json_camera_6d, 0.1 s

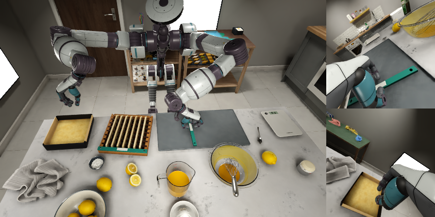R -478 -30 970, 0 72 69, -100 -1 0, 15, tips 22 40 153, 30 75 154, 6 76 155. L 179 121 1159, 3 72 70, -99 12 -9, 14, tips 24 -34 133, 26 -82 135, 9 -55 93. Base. Camera 913, 0 -72 -70
{"right": {"position": [-0.478, -0.030, 0.970], "rotation": [-0.006, 0.691, -0.723, -1.000, -0.006, 0.003], "gripper": 0.015, "thumb": [0.022, 0.040, 0.153], "index": [0.030, 0.075, 0.154], "middle": [0.006, 0.076, 0.155]}, "left": {"position": [0.179, 0.121, 1.159], "rotation": [0.149, 0.686, -0.712, -0.988, 0.122, -0.090], "gripper": 0.014, "thumb": [0.024, -0.034, 0.133], "index": [0.026, -0.082, 0.135], "middle": [0.009, -0.055, 0.093]}, "base": [0.000, 0.000, 0.000]}

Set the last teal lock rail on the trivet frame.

{"right": {"position": [-0.478, -0.029, 0.970], "rotation": [-0.006, 0.691, -0.723, -1.000, -0.006, 0.003], "gripper": 0.015, "thumb": [0.022, 0.040, 0.153], "index": [0.030, 0.075, 0.154], "middle": [0.006, 0.075, 0.155]}, "left": {"position": [0.179, 0.121, 1.159], "rotation": [0.149, 0.686, -0.712, -0.989, 0.121, -0.089], "gripper": 0.014, "thumb": [0.024, -0.034, 0.133], "index": [0.026, -0.082, 0.135], "middle": [0.009, -0.055, 0.093]}, "base": [0.000, 0.000, 0.000]}
